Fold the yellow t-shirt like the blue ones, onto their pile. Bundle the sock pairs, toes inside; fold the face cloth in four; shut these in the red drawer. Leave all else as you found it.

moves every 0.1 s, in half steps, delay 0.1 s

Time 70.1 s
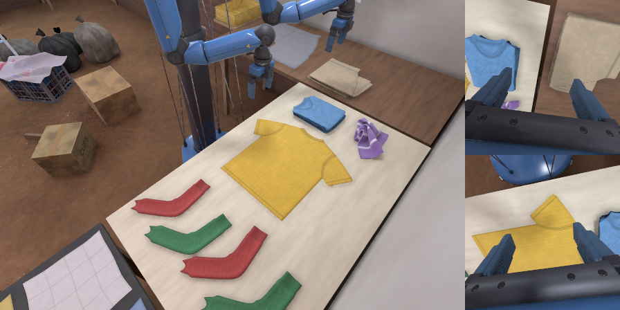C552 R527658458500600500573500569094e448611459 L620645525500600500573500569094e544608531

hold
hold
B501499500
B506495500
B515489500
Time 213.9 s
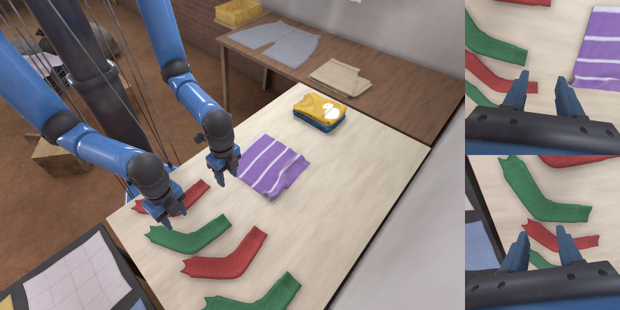C552 R456665321507600494564500577044e384614365 L494665354506600494572500569044e452614428

hold
hold
hold
hold
hold
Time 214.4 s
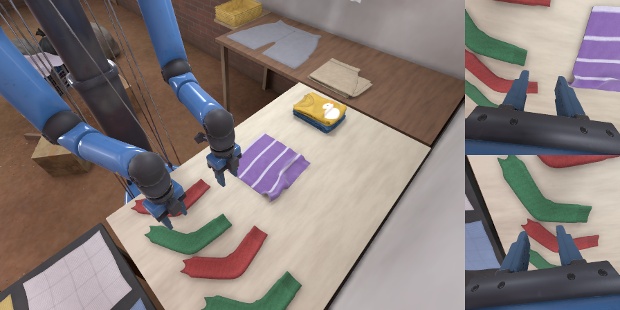C552 R456665320507600494564500577044e384614365 L493665354506600494572500569044e452614428

hold
hold
hold
hold
hold
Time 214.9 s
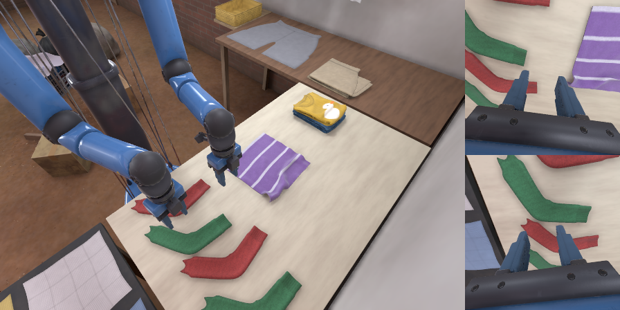C552 R457665321507600494564500577044e384614365 L494665354506600494572500569044e452614428

hold
R502500498500504500500 L503500495
R503502493500510500500 L508502489498500498500
R508504485502518502500 L517504477497498496500
R509506476504524501500 L523506466497498496500
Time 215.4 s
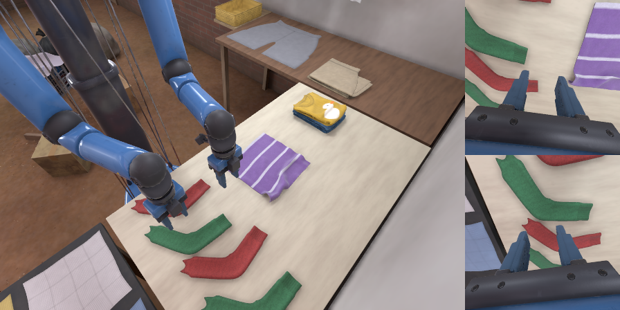C552 R457665320506600494568500573044e385614364 L495665353507600493572500570044e453613427

R512508470502530502500 L527506455495498497500
R513510468502536502497 L531508451495496495500
R515508467504538501500 L531508451495496495500
R515508467504536501500 L531508453493498495497
R513508468502536502500 L533508452493498493500
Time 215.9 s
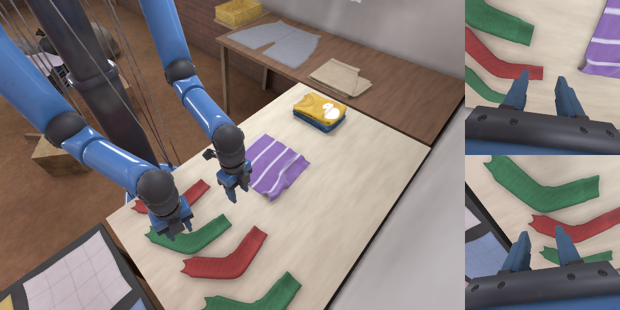C552 R461668311503600496588499548041e392610358 L503668340511599489570500572044e458609417

R513508468502536500500 L533508452495496493500
R513508468502536500500 L531508451495496495500
R513508468504536501500 L531506451493498495500
R514506472504534501500 L528506457495498495500
R510504476502528502500 L525506464495498495500
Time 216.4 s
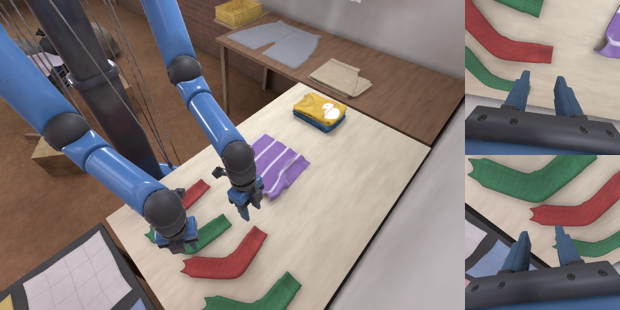C552 R465671301500600499599500511041e401603349 L513671325517597484568500574041e465598403

R507504483500518500500 L516502473
R505502491500512500500 L508500487498500498500
L503498495
R500498500
hold
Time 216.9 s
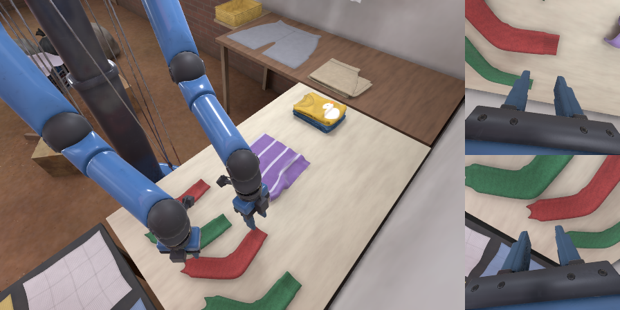C552 R466671298500600500600500501041e403601346 L515671321519597483567500574041e467594399

L500500500
hold
hold
R500508500e498510500 L500508500e500508500
R498522502e498524500 L500522500e500522500
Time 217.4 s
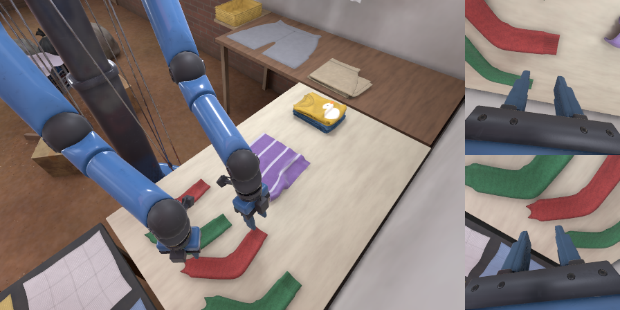C552 R466671298500600500600500501041e403601346 L515671321519597483567500574041e467594399

R498536500e500536500 L498536500e500536500
R500546500e502540498 L500546500e500540498
R502552500e502540498 L500552500e501538496
R500546500e500540500 L500544500e500538498
R500538500e498540500 L500536500e498540500
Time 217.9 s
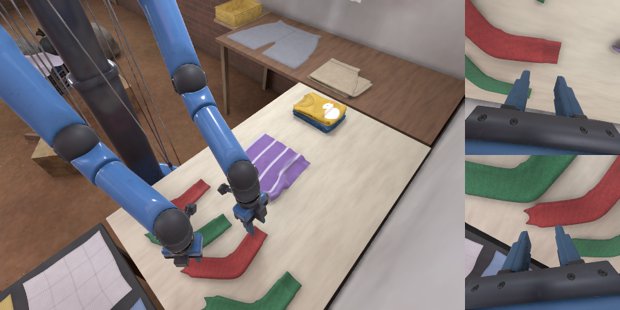C552 R466684298500600500600500501041e403610346 L515684321519597483567500574041e468603399

R500536500e500540500 L498538500e498540500
R500540502e500540500 L500540500e500540500
R500538500e498542500 L500538500e500540500
R500536500e498542500 L500538500e498542502
R500528500e496542501 L500530500e497546505
